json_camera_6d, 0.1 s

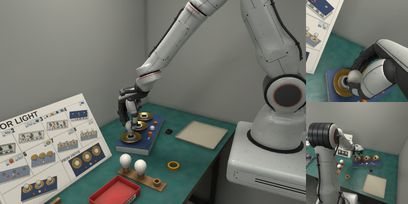R -106 98 1034, 2 93 38, -60 -29 74, 36, tips 22 36 177, 33 92 178, 9 94 178, -14 61 80, -31 60 72. Base. Camera 594, -1 -93 -37
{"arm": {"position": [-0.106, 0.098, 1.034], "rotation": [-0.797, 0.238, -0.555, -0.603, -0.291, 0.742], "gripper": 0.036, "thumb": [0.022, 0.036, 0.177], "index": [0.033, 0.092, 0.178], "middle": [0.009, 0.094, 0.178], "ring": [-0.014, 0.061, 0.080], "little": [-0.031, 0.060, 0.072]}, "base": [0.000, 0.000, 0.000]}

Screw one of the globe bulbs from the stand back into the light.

{"arm": {"position": [-0.106, 0.102, 1.036], "rotation": [-0.797, 0.236, -0.555, -0.603, -0.293, 0.742], "gripper": 0.021, "thumb": [0.023, 0.048, 0.174], "index": [0.033, 0.087, 0.177], "middle": [0.009, 0.087, 0.176], "ring": [-0.015, 0.061, 0.079], "little": [-0.031, 0.060, 0.072]}, "base": [0.000, 0.000, 0.000]}
